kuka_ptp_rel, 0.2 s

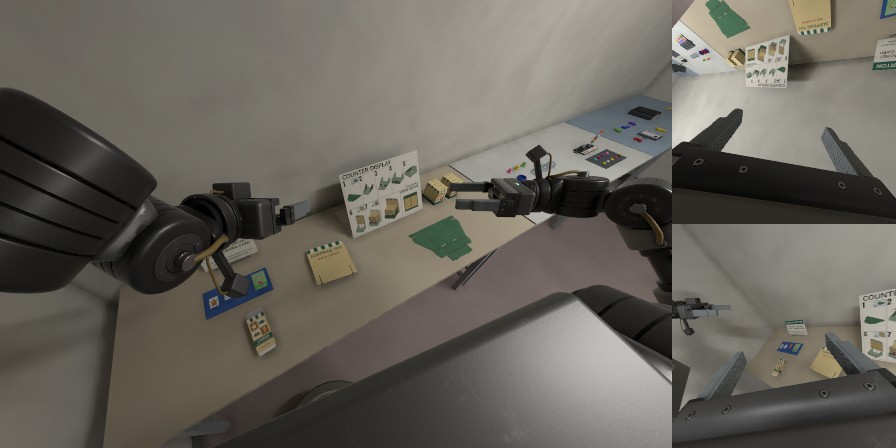R joints -30 59 53 121 -57 36 -96, 391 -419 1294, 56 80 -22, 72 -60 -36, 110. L joints 144 2 -117 144 -43 -38 22, 425 -18 1359, 64 -51 -57, 51 84 -17, 110. Torso joints 941. Base. Camera 124 -27 1634, 62 -22 -75, -34 -94 0

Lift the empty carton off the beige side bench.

R: PTP_REL {A1 -0.12, A2 0.02, A3 0.12, A4 -0.27, A5 -0.12, A6 0.23, A7 -0.21}
L: PTP_REL {A1 -0.58, A2 0.08, A3 0.62, A4 -0.11, A5 -0.93, A6 0.08, A7 0.20}
SET_base({forward 0.0, left 0.0, turn_left 3.89})
